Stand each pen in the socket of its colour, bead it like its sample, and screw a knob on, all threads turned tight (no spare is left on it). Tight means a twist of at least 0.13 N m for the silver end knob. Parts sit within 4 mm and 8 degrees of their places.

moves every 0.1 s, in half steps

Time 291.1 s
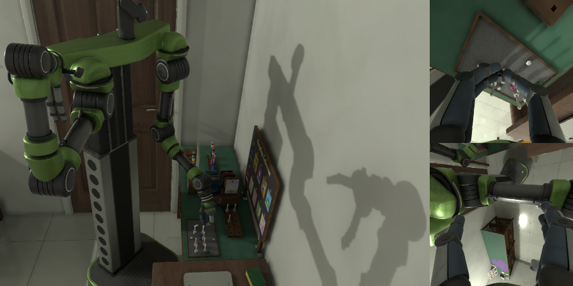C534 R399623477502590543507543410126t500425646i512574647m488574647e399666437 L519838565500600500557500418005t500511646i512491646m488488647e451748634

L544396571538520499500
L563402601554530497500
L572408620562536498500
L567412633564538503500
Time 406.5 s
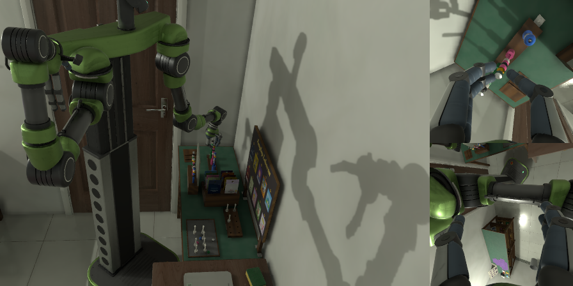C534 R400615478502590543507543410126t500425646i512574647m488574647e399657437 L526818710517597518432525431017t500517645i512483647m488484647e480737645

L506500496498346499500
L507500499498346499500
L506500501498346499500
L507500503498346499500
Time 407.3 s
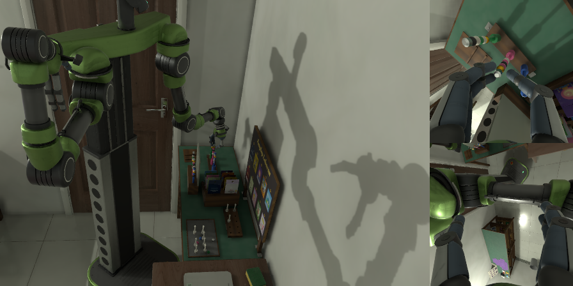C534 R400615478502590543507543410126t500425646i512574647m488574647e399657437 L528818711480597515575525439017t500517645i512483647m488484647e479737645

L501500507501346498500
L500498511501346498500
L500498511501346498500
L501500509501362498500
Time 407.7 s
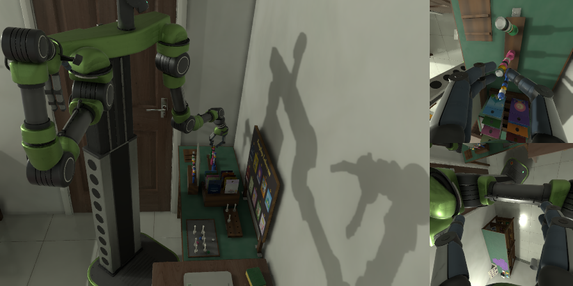C534 R399615478502590543507543410126t500425646i512574647m488574647e399657437 L528818712475597496596525515017t500517645i512483647m488484647e478738643

L499500506501388498500
L500500504501424498500
L498500504501456498500
hold
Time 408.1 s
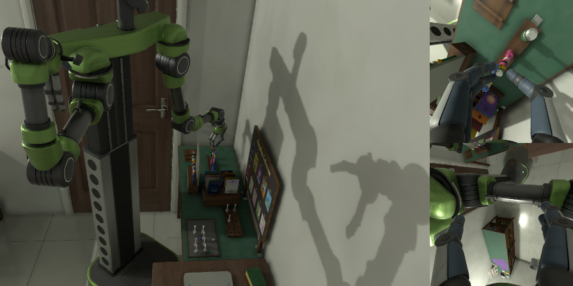C534 R400615478502590543507543410126t500425646i512574647m488574647e399657437 L528818712481597485576524560017t500517645i512483647m488484647e478738642

hold
hold
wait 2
Lt500495500i500505500m500506500
L499500502
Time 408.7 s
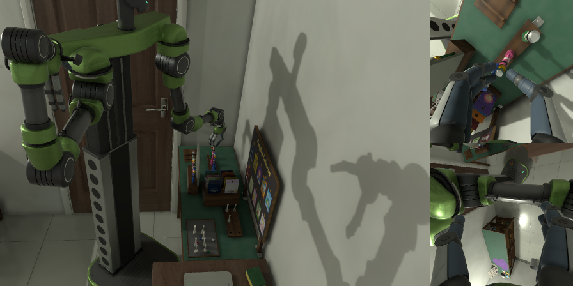C534 R400615478502590543507543410126t500425646i512574647m488574647e399657437 L528818712482597484575524562015t500516646i512484647m488485647e478738642

Lt500495500i500506500m500506500
Lt500495500i500506500m500506500
Lt500495500i500506500m500506500
Lt500499499i500502499m500502499
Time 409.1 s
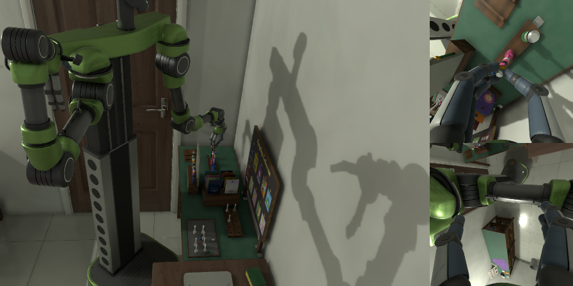C534 R399615478502590543507543410126t500425646i512574647m488574647e399657437 L528818712482597484575524562004t500511646i512489648m488492647e478738642

Lt500496498i500504498m500503498
Lt500494497i500505497m500504498
L500500500500510500500m500503498
L500500500500528500500t500494498i500505498m500504499
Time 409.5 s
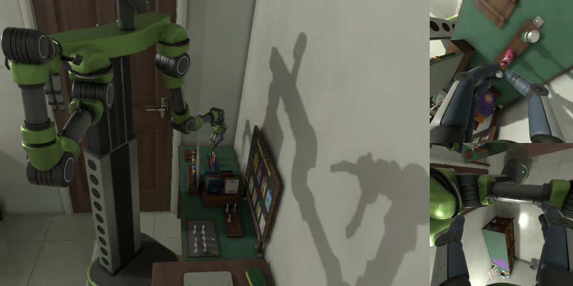C534 R400615478502590543507543410126t500425646i512574647m488574647e399657437 L528818712482597484575524561002t500510645i512490647m488493646e478738642

L499500497500560500500
L500500496500598500500
L501500494500626500500m500504498
L501500492500644500500
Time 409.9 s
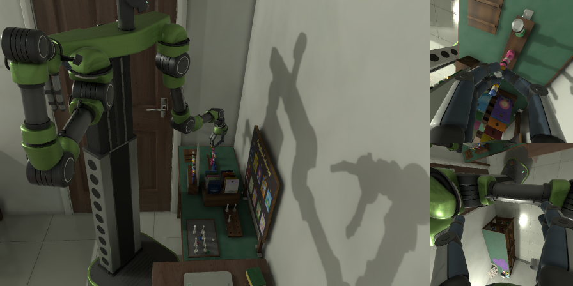C534 R399615478502590543507543410126t500425646i512574647m488574647e399657437 L528818711476597494594525525001t500510645i512490647m488493647e478738642

L501498492498650499500t500494498i500506498m500504498
L499498493498654499500t500493497i500507497m500505498
L496498494498654499500t500492497
L493500495498654499500
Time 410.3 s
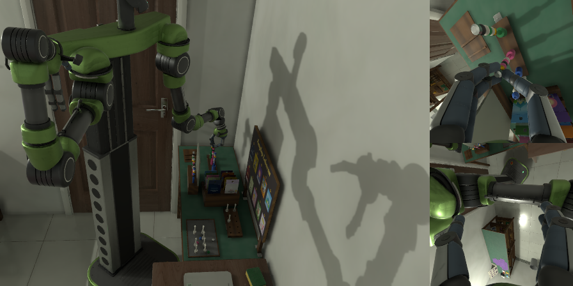C534 R400615478502590543507543410126t500425646i512574647m488574647e399657437 L528818710478597513582525448000t500509645i512490647m488495646e479737644

L493500495498654499500i500508497
L493500497498654499500
L493498497498654499500
L491500501497654501500
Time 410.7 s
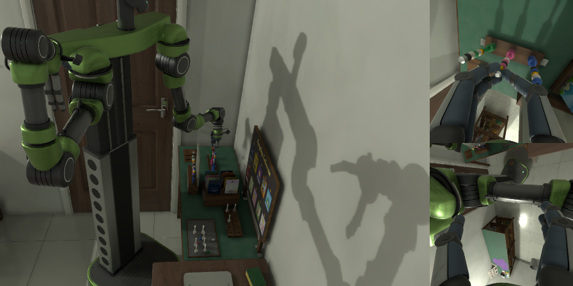C534 R399615478502590543507543410126t500425646i512574647m488574647e399657437 L527818710495597525516525405000t500509645i512490647m488495646e480737645

L491500501497654501500
L490500502497652501500
L489500504497652501500
L491500507499654502500
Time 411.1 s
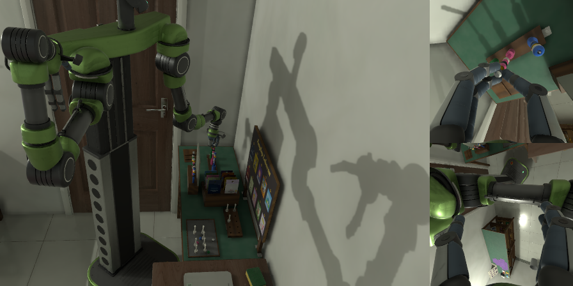C534 R399615478502590543507543410126t500425646i512574647m488574647e399657437 L526818710515597520441525423000t500508645i512490647m488495646e480737645

L494500508499654502500
L496498509499654502500
L496498509499654502500
L498500510501654503500
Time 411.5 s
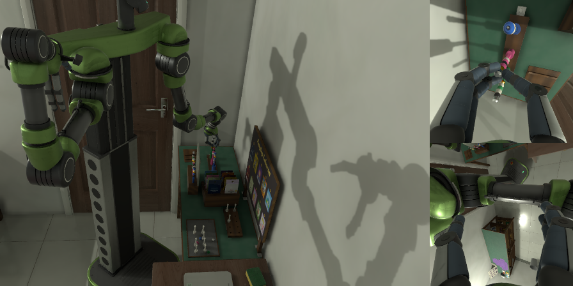C534 R399615478502590543507543410126t500425646i512574647m488574647e399657437 L526818711525597502403525493000t500508645i512490647m488495646e480737645

L498500510501654503500
L501500509502654501500
L503500508502654501500
L503500508500654500500
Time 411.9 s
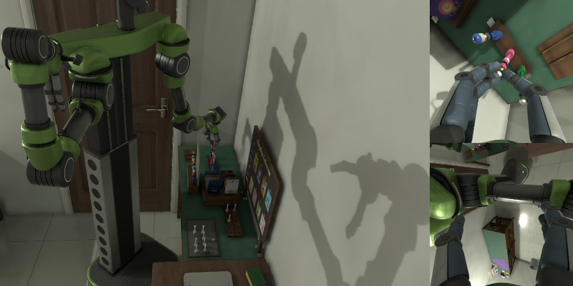C534 R400615478502590543507543410126t500425646i512574647m488574647e399657437 L526818712518597483430525567000t500508645i512490647m488495646e479737643

L506500507502654501500
L507500505502654501500
L507498505502638501500
L503498503503612499500
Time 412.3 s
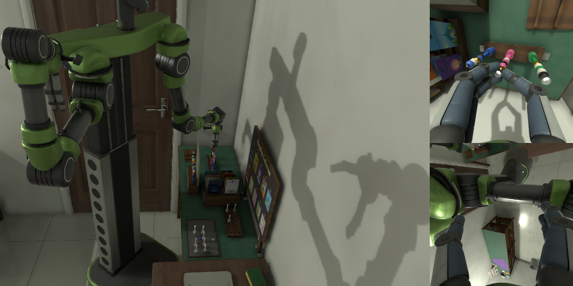C534 R400615478502590543507543410126t500425646i512574647m488574647e399657437 L527818712500597475501525597000t500508645i512490647m488495646e478738642

L500498504503576499500
L499500502501542498500t500496498i500506497m500502499
L499500502
hold
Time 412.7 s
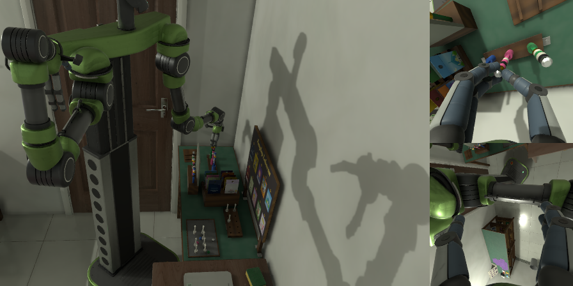C534 R399615478502590543507543410126t500425646i512574647m488574647e399657437 L528818713492597477533524591000t500509645i512490647m488495645e478738641

L499500502500502500500m500501500
hold
hold
L497498501500482500500t500498499i500503499
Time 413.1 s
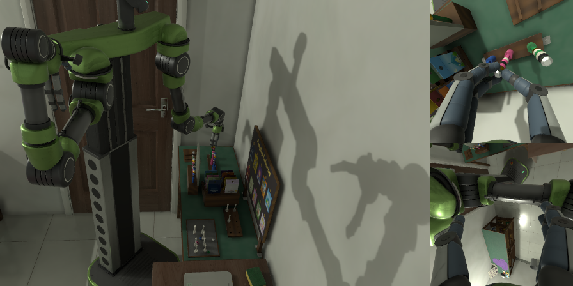C534 R399615478502590543507543410126t500425646i512574647m488574647e399657437 L528818713492597477534524591000t500509644i512490646m488495646e478738642

L495498502499458502500t500501500i500500501m500500499
L493498501499420502500t500502500i500499500m500499500
L490498502499388502500t500503500i500497500m500497500
L489500500500364500500t500503500i500496499m500495500
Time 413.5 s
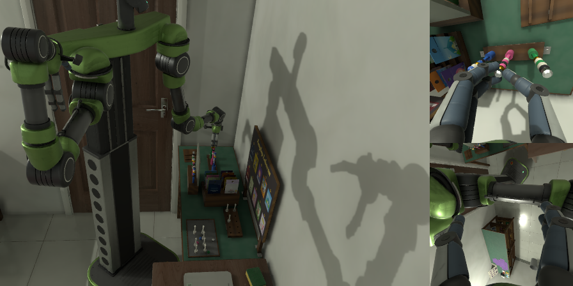C534 R399615478502590543507543410126t500425646i512574647m488574647e399657437 L527818712500597475501525597003t500511645i512488647m488494646e478738642

L489500500500352500500t500506500i500494499m500490500
L490500498502348501500i500495500m500490501
L490500498502346501500t500504501i500498500m500493501
L493500497501346503500m500497501
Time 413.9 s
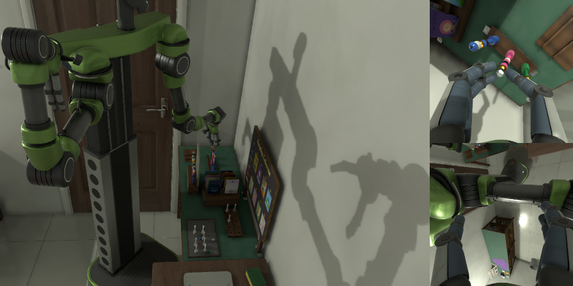C534 R400615478502590543507543410126t500425646i512574647m488574647e399657437 L526818712518597483431525568016t500516645i512483646m488484646e479737643

L493500495499346502500i500501500
L495500496499346502500
L496500494500346500500
L499500493500346500500
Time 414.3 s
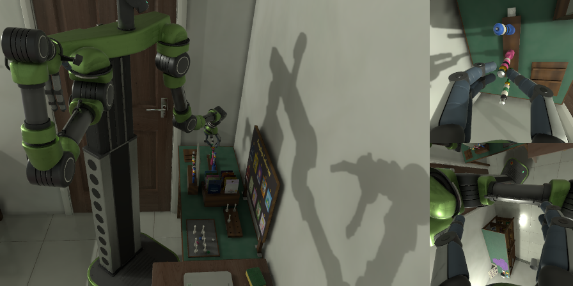C534 R400615478502590543507543410126t500425646i512574647m488574647e399657437 L526818711525597502403525494017t500518646i512483646m488483647e480737644

L501500494500348500500
L503498493497348501500
L504498495497348501500
L504500495497346501500
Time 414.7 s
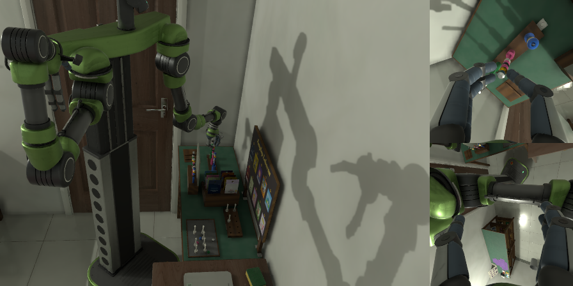C534 R399615478502590543507543410126t500425646i512574647m488574647e399657437 L527818710516597520439525425017t500518646i512483646m488483647e480737645

L505500498498346499500
L507500499498346499500
L506500501498346499500
L506500501498346499500
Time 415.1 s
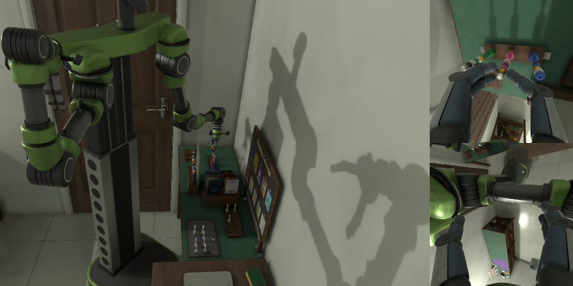C534 R399615478502590543507543410126t500425646i512574647m488574647e399657437 L528818710496597525515525404017t500518646i512483646m488483647e480737645

L506500502498346499500
L507500505499346497500
L505500509499346497500
L502500510501346498500
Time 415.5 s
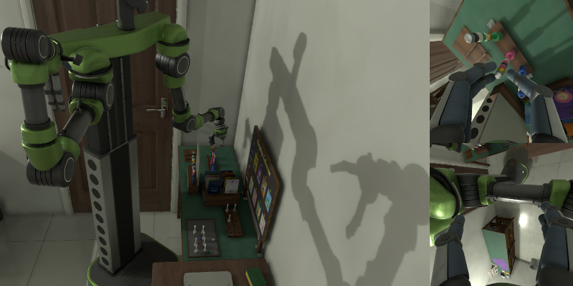C534 R400615478502590543507543410126t500425646i512574647m488574647e399657437 L528818711479597514581525447017t500518646i512483646m488483647e479737644

L502498510501346498500
L501498509501348498500
L500498511501352498500
L499500508501376498500
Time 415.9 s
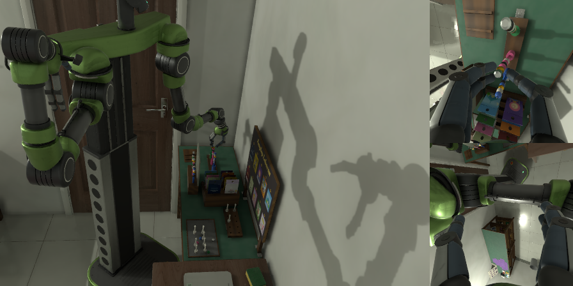C534 R399615478502590543507543410126t500425646i512574647m488574647e399657437 L528818712475597494594525524017t500518646i512483646m488483647e478738642

L499500506501404498500
L500500504501442498500
hold
hold
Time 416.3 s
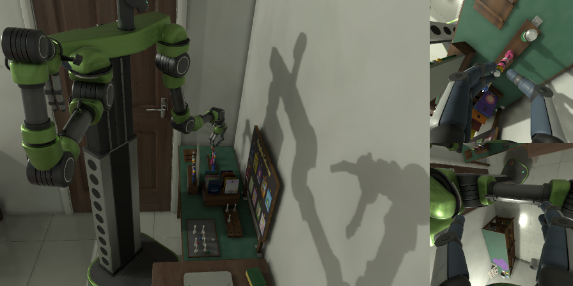C534 R400615478502590543507543410126t500425646i512574647m488574647e399657437 L528818712481597485576524560017t500518646i512483646m488483647e478738642

hold
hold
hold
Lt500495500i500505500m500506500
hold
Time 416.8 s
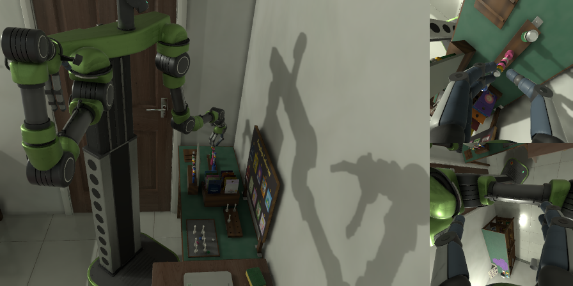C534 R399615478502590543507543410126t500425646i512574647m488574647e399657437 L528818712481597485575524561015t500517646i512484646m488484647e478738642

Lt500495500i500505500m500506500
Lt500495500i500505500m500506500
Lt500495500i500505500m500506500
Lt500499500i500502500m500506500
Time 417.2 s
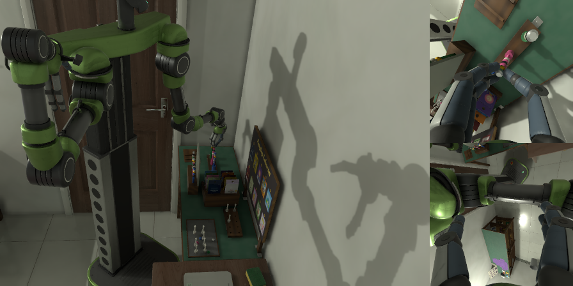C534 R399615478502590543507543410126t500425646i512574647m488574647e399657437 L528818712481597485575524561004t500511646i512489647m488491647e478738642

Lt500497498i500502498m500502498
Lt500493496i500505497m500504497
Lt500491496i500506497
Lt500494498i500505499
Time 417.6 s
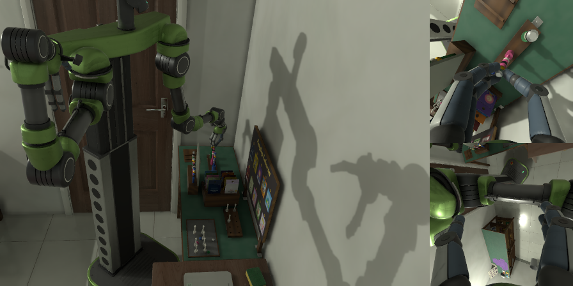C534 R399615478502590543507543410126t500425646i512574647m488574647e399657437 L528818712481597485575524561001t500510645i512490646m488492646e478738642

L497500501500510500500
L498500499500526500500i500505498
L499500497500558500500i500506498
L502500494500596500500
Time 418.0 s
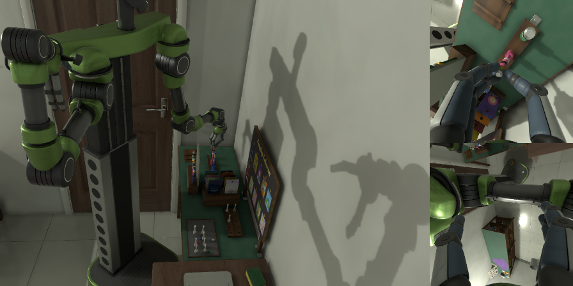C534 R399615478502590543507543410126t500425646i512574647m488574647e399657437 L528818712479597487582525552001t500510645i512490647m488492646e478738642

L501500492500626500500
L501500492500644500500i500506497
L499500493498652499500t500493497i500507497m500504498
L499500493498654499500
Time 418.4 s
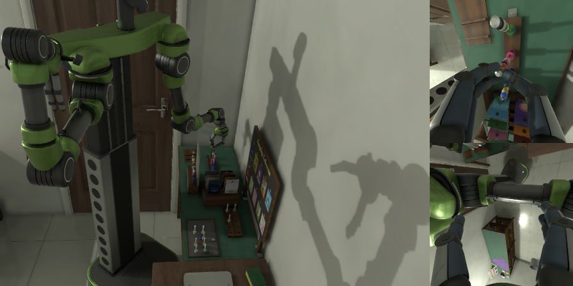C534 R400615478502590543507543410126t500425646i512574647m488574647e399657437 L528818711475597505596526485001t500510645i512490646m488493646e478738642

L496500494498654499500
L496500494498654499500t500493497i500507497
L493500495498654499500i500506498m500505498
L493498497498654499500
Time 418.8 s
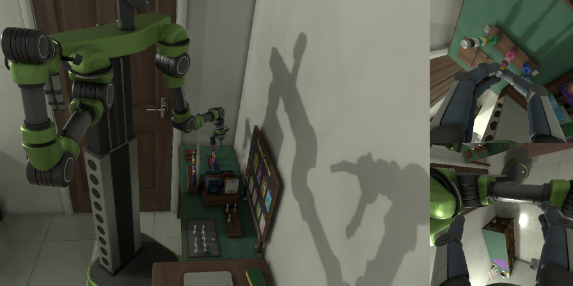C534 R399615478502590543507543410126t500425646i512574647m488574647e399657437 L528818710486597522553526419001t500509645i512490646m488493646e479737644

L490498498498654499500
L489498500497654501500
L490500502497652501500
L489500504497652501500
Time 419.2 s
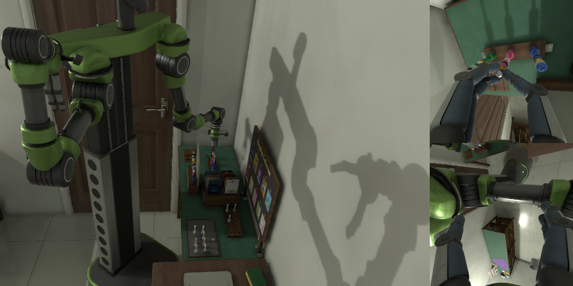C534 R400615478502590543507543410126t500425646i512574647m488574647e399657437 L527818710507597525476526406001t500509645i512490647m488493646e480737645

L491500505497652501500
L491500505499654502500
L494500508499654502500
L494500508499654502500
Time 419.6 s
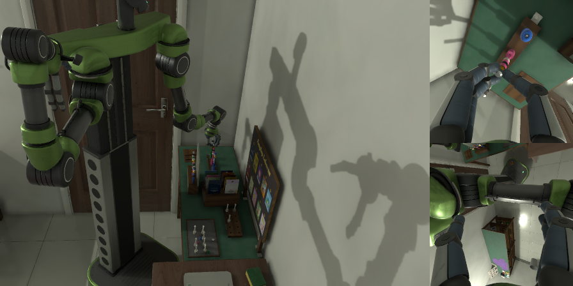C534 R399615478502590543507543410126t500425646i512574647m488574647e399657437 L526818711523597512415525455001t500509645i512490647m488493646e480737645

L496498509501654503500
L498498510501654503500
L500500511501654503500
L502500510501654503500
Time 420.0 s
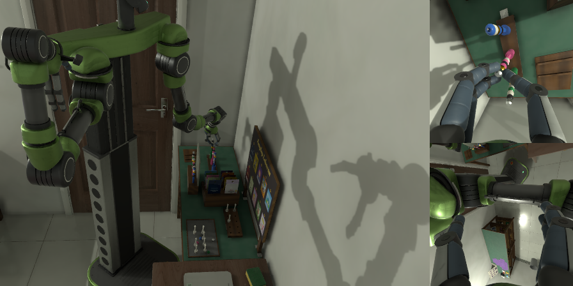C534 R400615478502590543507543410126t500425646i512574647m488574647e399657437 L526818712524597491409525533001t500509645i512490647m488493646e480737644

L502500510502654501500
L504500506502654501500
L506498507502654501500
L507498505502654501500
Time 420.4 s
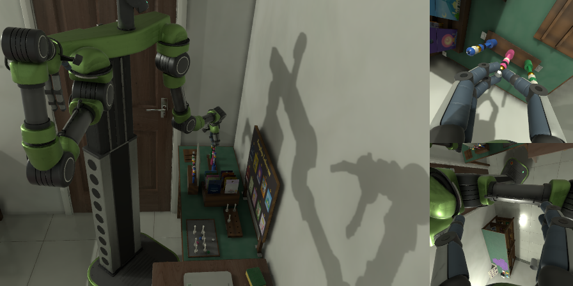C534 R399615478502590543507543410126t500425646i512574647m488574647e399657437 L527818712512597478454525585000t500509645i512490647m488493646e479737643

L507500505502638501500
L505500504503612499500
L501500503503576499500
L499498502501544498500t500495498i500504498m500503499
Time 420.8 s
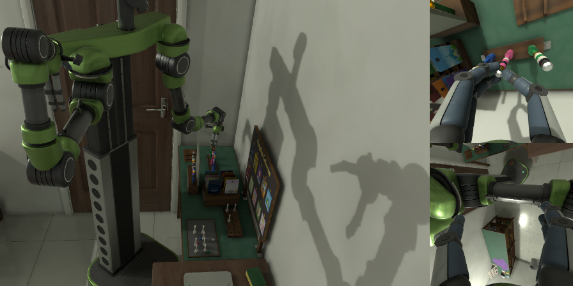C534 R400615478502590543507543410126t500425646i512574647m488574647e399657437 L528818713493597477526524593000t500509645i512490647m488493646e478738642

hold
hold
hold
hold
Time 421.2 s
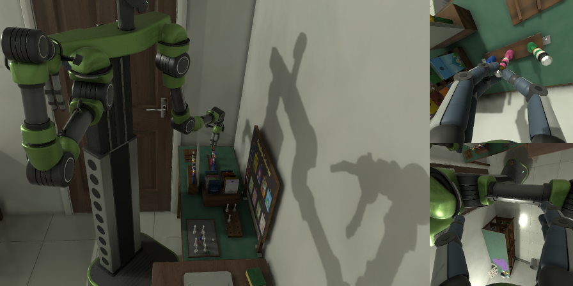C534 R399615478502590543507543410126t500425646i512574647m488574647e399657437 L528818713491597478535524591001t500509645i512489646m488493646e478738642

L499500502
hold
hold
L497500503500480500500t500497499i500504499m500502499
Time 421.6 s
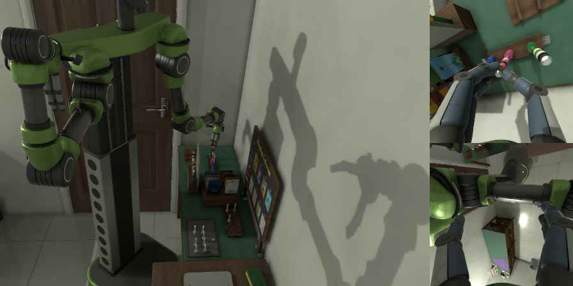C534 R399615478502590543507543410126t500425646i512574647m488574647e399657437 L528818713491597477535524591001t500509645i512489646m488493646e478738642

L495500502500458500500t500501500i500500499m500498500
L493500501500420500500t500507500i500496500m500493500
L491502501500386500500t500508500i500494500m500491500
L489502500500362500500t500507501m500491501
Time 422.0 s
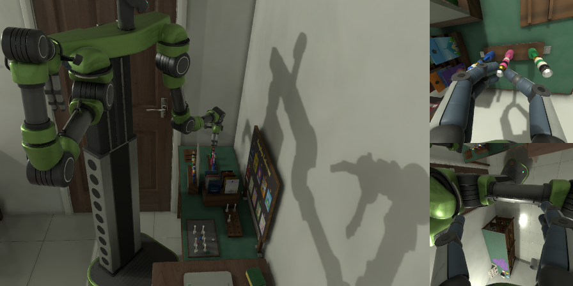C534 R399615478502590543507543410126t500425646i512574647m488574647e399657437 L527818712500597475502525597010t500515645i512486646m488487646e478738642

L488500502500352500500t500503501m500495501
L489500500500348500500m500499500
L490500498500346500500
L491500496499346502500
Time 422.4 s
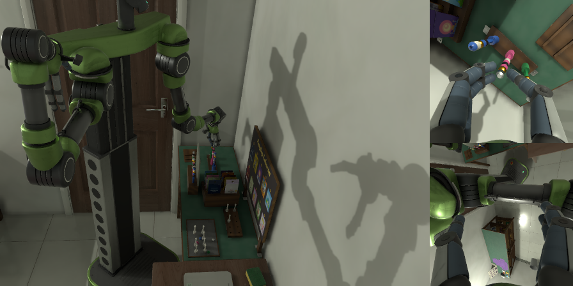C534 R400615478502590543507543410126t500425646i512574647m488574647e399657437 L526818712518597482431525568017t500518646i512483646m488483646e479737643

L493500495499346502500
L496500494499346502500
L498500495499346502500
L499500493499346502500
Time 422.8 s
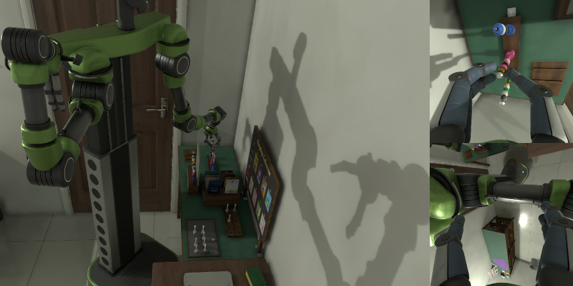C534 R400615478502590543507543410126t500425646i512574647m488574647e399657437 L526818711525597501403525495017t500518646i512483646m488484646e480737644

L501500494499346502500
L501500492497346501500
L502500494497346501500
L504500495498346499500
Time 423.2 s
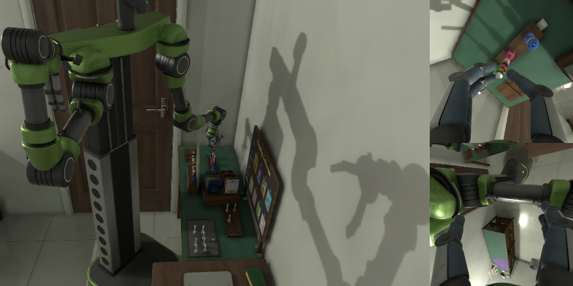C534 R399615478502590543507543410126t500425646i512574647m488574647e399657437 L526818710516597519439525425017t500518646i512483646m488484646e480737645

L505498498498346499500
L507498499498346499500
L506500501498346499500
L507500503498346499500
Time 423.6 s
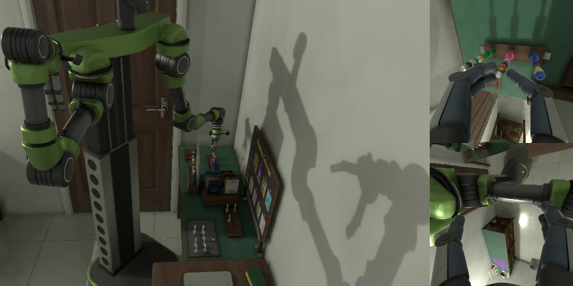C534 R399615478502590543507543410126t500425646i512574647m488574647e399657437 L527818710499597525505525403017t500518646i512483646m488484646e480737645

L507500505498346499500
L507500505498346499500
L504500506499346497500
L503500508501346498500
